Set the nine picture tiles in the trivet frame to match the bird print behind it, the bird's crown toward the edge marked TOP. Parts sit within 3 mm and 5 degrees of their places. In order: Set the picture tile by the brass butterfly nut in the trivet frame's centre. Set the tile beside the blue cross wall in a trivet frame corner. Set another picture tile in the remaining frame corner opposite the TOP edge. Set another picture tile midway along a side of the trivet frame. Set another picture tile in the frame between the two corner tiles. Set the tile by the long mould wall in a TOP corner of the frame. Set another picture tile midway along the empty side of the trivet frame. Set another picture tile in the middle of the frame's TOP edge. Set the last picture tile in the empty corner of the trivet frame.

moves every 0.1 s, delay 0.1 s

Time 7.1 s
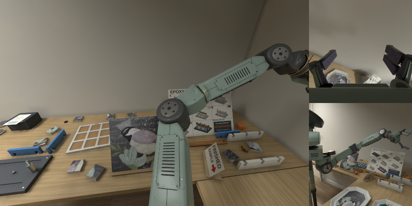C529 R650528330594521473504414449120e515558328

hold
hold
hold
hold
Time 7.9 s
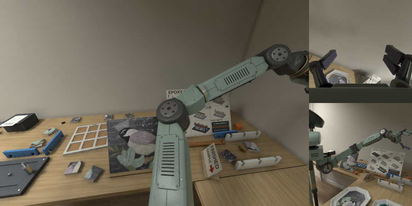C528 R650529331594521473505414449119e515558328

R494527510504496511460
R492537513507493516466
R490544516509490520500e493483493
R489551518510486523500e499488495
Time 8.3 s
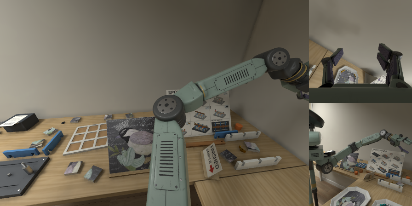C528 R648542336590539483524421443088e512554327

R489555521510484525500e506494497
R490557521509484525500e513502500
R490558522508484524500e520513504
R490560522506483523500e523513503
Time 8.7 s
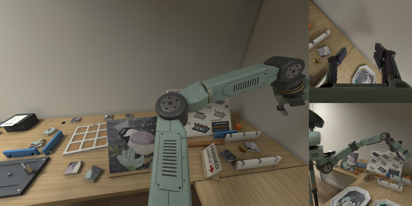C528 R643565344572569508560444443076e514552326

R490560521506483522500e523503498
R491560520506483523500e530507497
R491559520505484523500e536509496
R493557518504486522500e537509494
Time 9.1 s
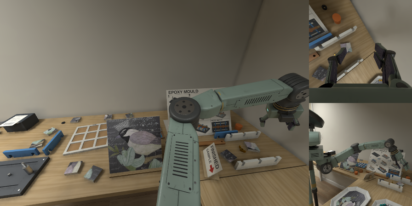C528 R639590353542586529586472458076e524556326

R494548516504489518500
R495537510504492513500
R496530507504495509500
R498521504503497505500
